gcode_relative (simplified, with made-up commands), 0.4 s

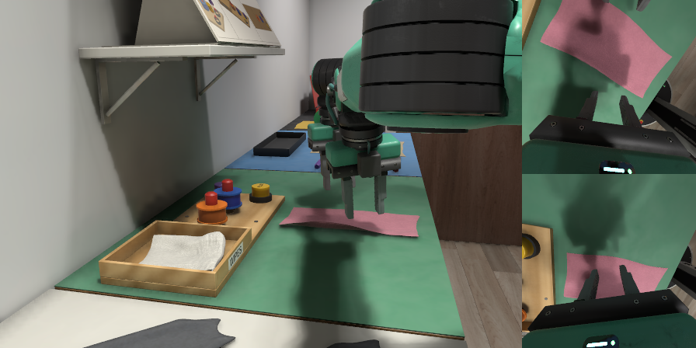R 564 -174 64, -5 -4 -100, -94 -34 6, 40. L 509 -29 60, -6 -19 -98, -94 -32 12, 41. Base. Camera 490 747 313, 24 -94 -24, -97 -24 -2

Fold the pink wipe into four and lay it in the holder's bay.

T1 G91 G1 X-26.6 Y4.2 Z-6.7 A7.3 B-1.2 C-18.2 S65.9
T2 G91 G1 X26.3 Y-33.9 Z-6.7 A4.6 B-4.7 C-17.3 S65.6
